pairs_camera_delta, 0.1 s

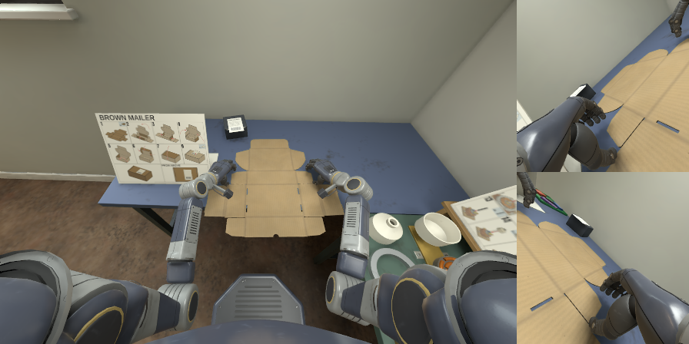R 241 15 775, -13 28 95, -35 -91 22, 51, tips 16 16 124, 21 82 125, 4 82 125, -12 83 122, -27 85 109. L -126 18 773, 14 28 95, -34 92 -22, 55, tips 15 -13 124, 21 -82 126, 4 -82 125, -12 -83 122, -28 -85 109. Base. Head 0 53. Camera 1433, 0 -61 -80

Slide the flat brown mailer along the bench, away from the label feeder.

R: position x=-1 y=-1 z=+0 rotation rx=-0.5 ry=-0.3 rz=+0.0 grip=+17 thumb thumb_x=+6 thumb_y=-17 thumb_z=+0 index index_x=+0 index_y=+0 index_z=+0 middle middle_x=+0 middle_y=+0 middle_z=+0 ring ring_x=+0 ring_y=+0 ring_z=+0 little little_x=+0 little_y=+0 little_z=+0 | L: position x=+0 y=-2 z=+0 rotation rx=+0.1 ry=-0.1 rz=+0.1 grip=+8 thumb thumb_x=-4 thumb_y=+7 thumb_z=+0 index index_x=+0 index_y=+0 index_z=+0 middle middle_x=+0 middle_y=+0 middle_z=+0 ring ring_x=+0 ring_y=+0 ring_z=+0 | base forward=+0 left=+0 turn_left=+0.0
